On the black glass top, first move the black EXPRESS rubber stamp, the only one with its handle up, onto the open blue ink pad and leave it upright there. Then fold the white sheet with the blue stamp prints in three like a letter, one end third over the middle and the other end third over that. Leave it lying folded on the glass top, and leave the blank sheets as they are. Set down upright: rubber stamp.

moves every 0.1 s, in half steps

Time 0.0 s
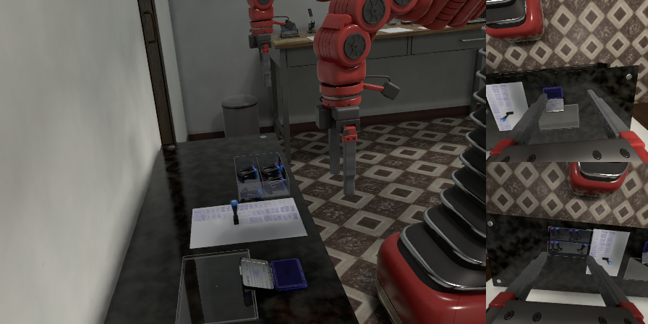C521 R507568580500600500506500400080e555501591 L532584431500600500506500400080e579510448

R503498500 L501498501500500500470
R492488494493514510500 L494492517500500503500
R475472485479536525500 L479484539500500506500
R454454475466560543500 L463472565500500508500
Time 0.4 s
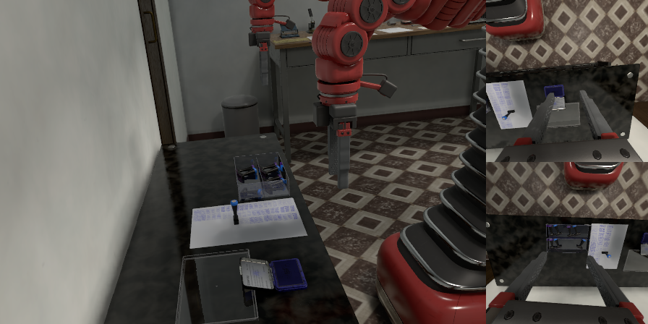C521 R504566579493600496497495400080e556500594 L530583434498600500506500400050e579510449

R439438464453578555500 L451464585500500511500
R433430456447588564500e570550569 L442460599498500513500e490498518
R432428454443594568500 L436458607500500514500e475494537
R432426454438598572500 L432456611500500514500e466492546
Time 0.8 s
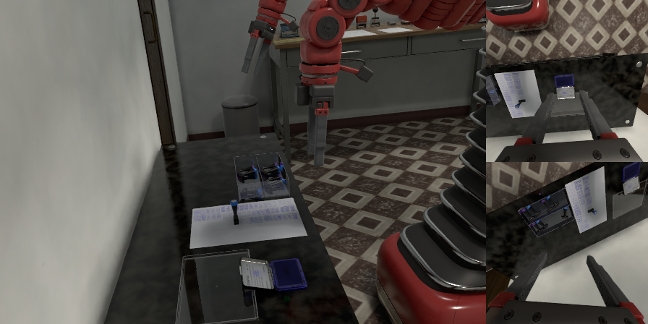C521 R494557573456588485459465416080e566505605 L522577450492600499506499400050e577510453

R438428454437600573500 L429452617500500514500e462488553
R457442458433594563500e574578471 L426452622500500517500e456488561
R476456460426586547500 L423448628500500517500
R488466470413576524500 L423448631500500517500
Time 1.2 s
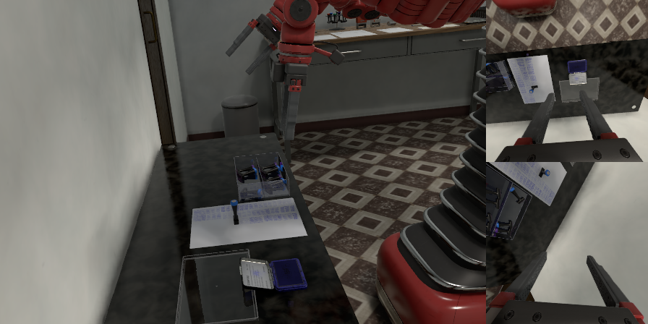C521 R487549567424564490443427461080e578515602 L510570469483599498506499400050e571508462

R496478479398566500500 L423448631500500517500
R499482487387558485500e517556465 L424450629500500517500
R500486486382552477500e511548468 L426450625500500517500
R502486484379550474500e511542468 L429452622500500517500
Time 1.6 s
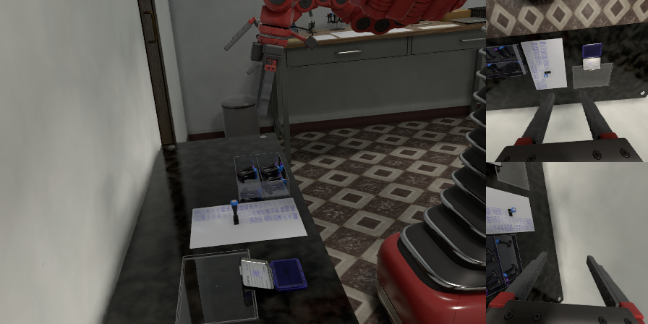C521 R486547564423560477436428527080e582526596 L498563489475597498507500400050e563506476

R502488484379548474500 L432452617500500517500
R502490487386544475500 L439458607500500514500
R503492489393542477500 L442460599500500514500
R502492490406536479500 L448462588498500513500
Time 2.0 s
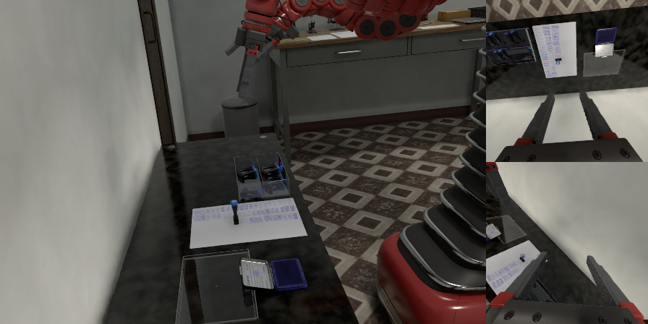C521 R487546563423550462442470576080e584532589 L488556506468595498507500400050e556503490

R503492492420532482500e515522461 L455468575500500511500
R502492493441524487500 L469478554500500508500
L482484533
R501494499484506498500
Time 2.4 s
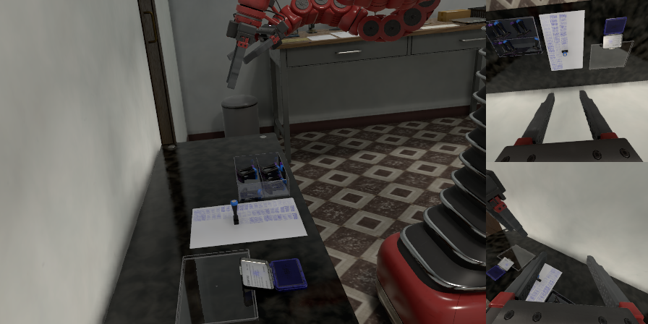C521 R487545562421543457452499588080e586535584 L483553514464593498507500400050e553500500

hold
hold
R501498499
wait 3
R503496497 L503496497
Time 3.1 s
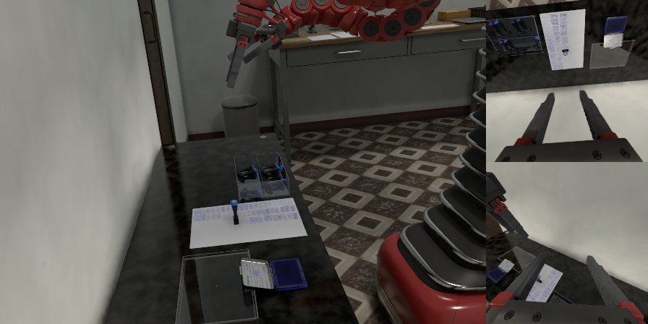C521 R487545562421542456452500588080e587535584 L483553515463593498507500400050e553500501

L503494497
hold
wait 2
R503498500
R503500500 L503500500
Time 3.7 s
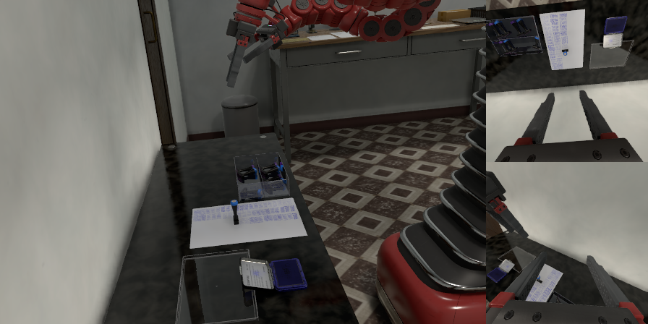C521 R487545561421542456452500588080e587535584 L483552514463593498507500400050e553500500

R503506500e499508501 L503506500e500506503
R503516500e499518501 L503518500e500516503
R501528499e497530500 L501528499e498530504
R501540499e497542500 L501540499e498542504
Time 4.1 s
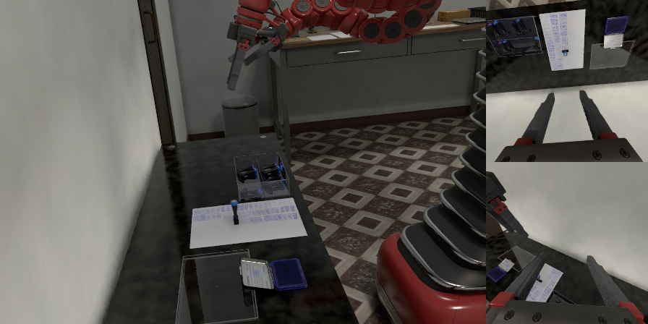C521 R487547561421542456452500588080e587537584 L483555515463593498507500400050e554502500

R501550499e497552500 L501550499e500552503
R503562500e500560500 L501562499e500560503
R503568500e500562500 L501568499e500566503
R503564500e500560500 L503564500e500564503
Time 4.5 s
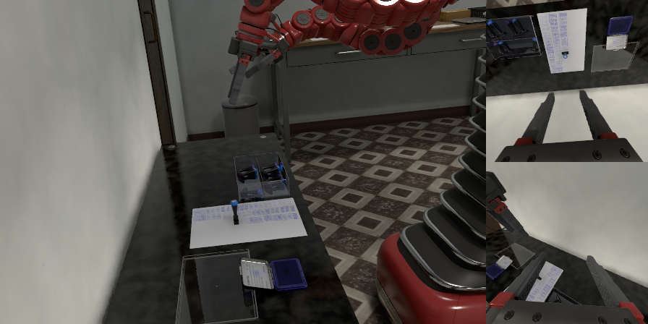C521 R487557561421542456452500588080e587546584 L483564514463593498507500400050e554511501

R501560499e499558501 L503558500e500560503
R501552499e497556500 L501552499e499556501
R501552499e497556500 L501552499e497556503
R503554500e497556500 L501554499e498556504
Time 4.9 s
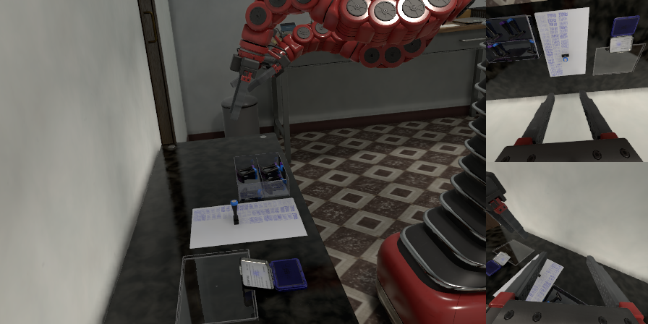C521 R487566561420542456452500588080e587555584 L483574514463593498507500400050e554520501

R501554501e497556500 L501554499e498556504
R501556501e497558500 L503554500e498558504
R500558500e497560500 L503556500e498560504
R501560499e499560501 L501558501e498562504
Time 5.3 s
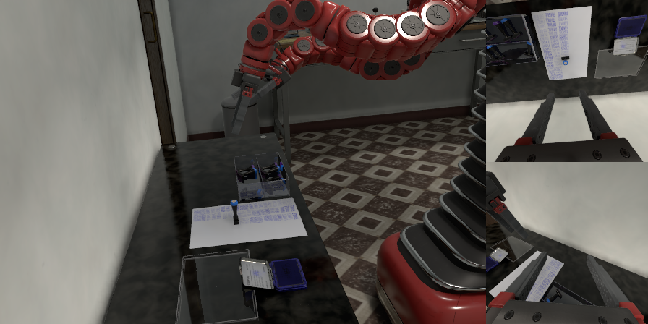C521 R487575562421542456452500588080e587564584 L483583514463593498507500400050e554529500

R501554499e499556501 L500554500e498558504
R501550499e497554500 L500550500e497554503
R503552500e497554500 L501552499e499554501
R503552500e497554500 L501552499e499554501
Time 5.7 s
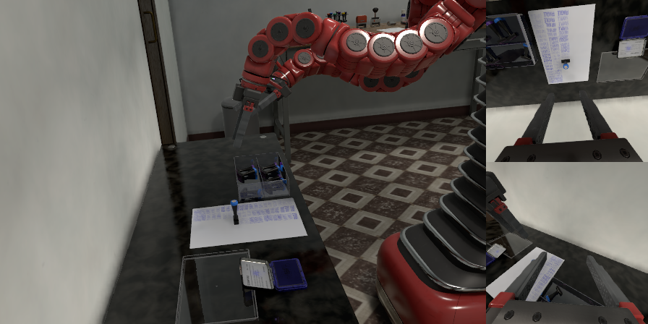C521 R487584561421542456452500588080e587573584 L483591514463593498507500400050e554538501

R503552500e497554500 L501552499e500554503
R501552499e497554500 L501552499e500554503
R501552499e497556500 L503552500e500556503
R501556499e497558500 L503556500e500558503
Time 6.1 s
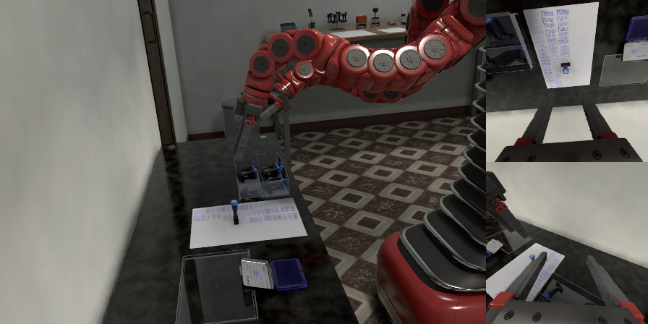C521 R487593561421542456452500588080e587581584 L483600514463593498507500400050e554546501

R501554499e497558500 L503554500e498558504
R500556500e499558501 L501556499e498560504
R500554500e499556501 L500554500e497558503
R501552501e499554501 L500552500e498558504
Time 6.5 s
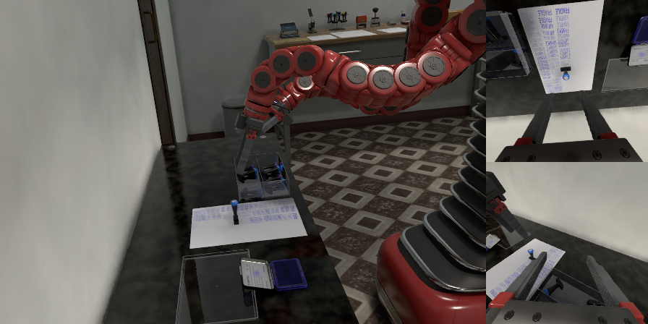C521 R487602561421542456452500588080e587591584 L483609514463593498507500400050e554556501

R503550500e497554500 L500550500e498554504
R503548500e497554500 L501548499e499554501
R501542499e494552500 L503542500e499550501
R500532500e494542500 L503534500e499542501
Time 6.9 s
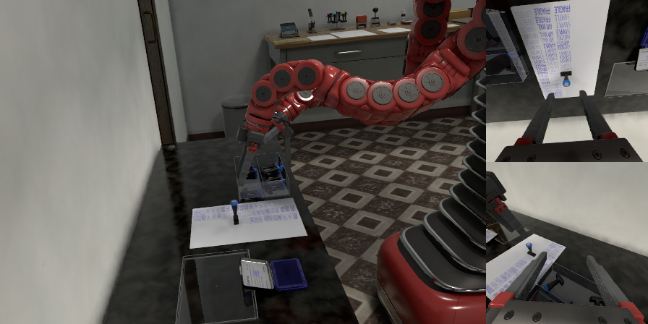C521 R487610561421542456452500588080e587599584 L483617514463593498507500400050e554564501

R500520500e496530501 L501522499e499528501
hold
hold
R501500499
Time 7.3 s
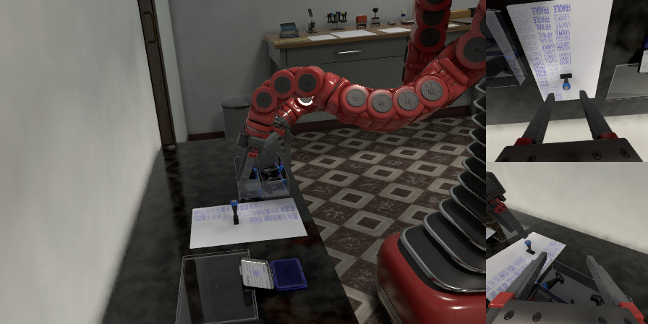C521 R487613561420542456452500588080e587603584 L483620514463593498507500400050e554567500

hold
hold
L497514500
L489530500
L482548501
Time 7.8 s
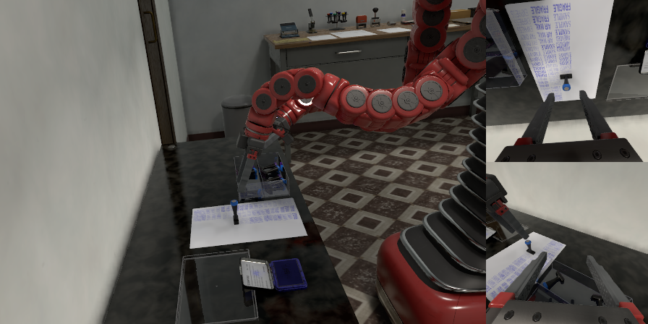C521 R487613561421542456452500588080e587603584 L482622514463593498507500400050e553568501

L476560501
L475564499499500501500
L476566498
L479558501
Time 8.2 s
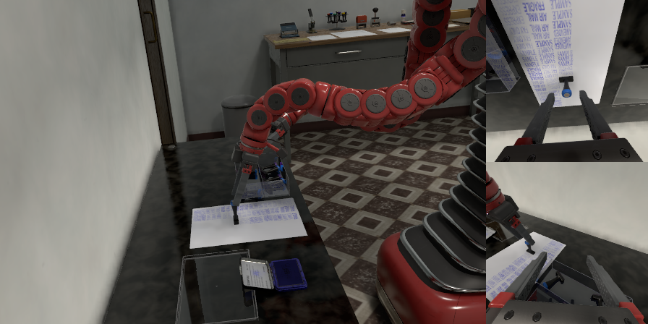C521 R487613561421542456452500588080e587603584 L478632514464593498507500400050e551570506

L482548501
L490530498
hold
L500506500
